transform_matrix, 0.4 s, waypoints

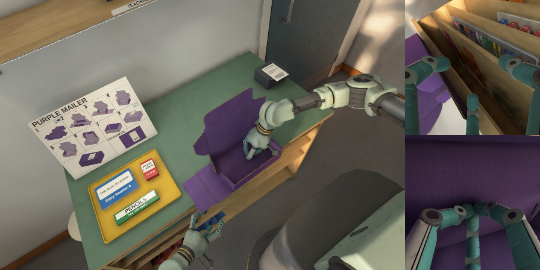R 498 -30 838, 6 34 -94, 45 83 33, 3, tips 0 -7 144, 9 5 146, -9 5 146. L 376 252 780, 37 -82 -44, -18 40 -90, 70, tips 0 47 147, 36 -21 146, -36 -20 146. Base. Camera 158 291 1670, 54 -21 -82, -53 -84 -13
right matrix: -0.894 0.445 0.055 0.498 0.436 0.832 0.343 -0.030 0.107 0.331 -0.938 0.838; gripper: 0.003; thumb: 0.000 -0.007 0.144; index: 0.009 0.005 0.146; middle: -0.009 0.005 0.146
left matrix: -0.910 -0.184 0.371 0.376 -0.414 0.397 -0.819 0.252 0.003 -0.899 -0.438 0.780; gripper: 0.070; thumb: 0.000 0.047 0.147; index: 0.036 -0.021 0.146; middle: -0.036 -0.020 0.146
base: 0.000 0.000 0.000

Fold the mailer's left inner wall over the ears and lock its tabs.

right matrix: -0.894 0.446 0.052 0.498 0.436 0.832 0.342 -0.030 0.109 0.329 -0.938 0.832; gripper: 0.008; thumb: 0.000 -0.014 0.148; index: 0.010 0.006 0.146
left matrix: -0.910 -0.187 0.371 0.383 -0.416 0.398 -0.818 0.253 0.005 -0.898 -0.439 0.780; gripper: 0.074; thumb: 0.000 0.045 0.146; index: 0.039 -0.022 0.146; middle: -0.039 -0.022 0.146
